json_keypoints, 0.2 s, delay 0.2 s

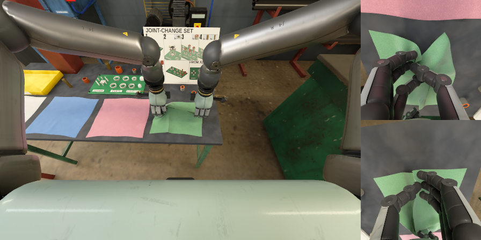R 482 -100 36, -1 0 -100, -100 7 1, 0, tips 0 -7 143, 23 2 146, 0 7 148, -23 2 146. L 499 97 37, 0 0 -100, 100 -6 0, 0, tips 0 -11 138, 23 -15 143, 0 -20 146, -23 13 140. Base. Head 0 57. Camera 125 0 533, 54 0 -84, 0 -100 0
{"right": {"points": [482.5, -100.5, 155.6, 491.7, -100.7, 35.5, 471.8, -99.3, 35.7], "thumb": [0.0, -7.5, 143.5], "index": [23.0, 2.1, 145.9], "middle": [0.0, 7.1, 147.8], "ring": [-23.0, 2.2, 145.7]}, "left": {"points": [498.0, 97.2, 156.8, 508.5, 96.4, 36.8, 488.5, 97.6, 36.8], "thumb": [0.0, -11.0, 138.1], "index": [23.0, -14.9, 143.4], "middle": [0.0, -20.1, 146.5], "ring": [-23.0, 12.8, 139.9]}, "base": [0.0, 0.0, 0.000], "head": [0.000, 1.000]}

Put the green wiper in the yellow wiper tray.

{"right": {"points": [485.2, -95.0, 155.1, 523.8, -96.7, 34.8, 444.9, -92.2, 35.4], "thumb": [0.0, -42.0, 144.5], "index": [23.0, 34.9, 147.2], "middle": [0.0, 39.6, 147.0], "ring": [-23.0, 35.9, 147.2]}, "left": {"points": [498.0, 97.2, 156.7, 508.5, 96.3, 36.8, 488.5, 97.6, 36.7], "thumb": [0.0, -22.4, 129.3], "index": [23.0, -14.8, 143.5], "middle": [0.0, -4.1, 141.3], "ring": [-23.0, 14.2, 138.9]}, "head": [0.001, 1.000]}
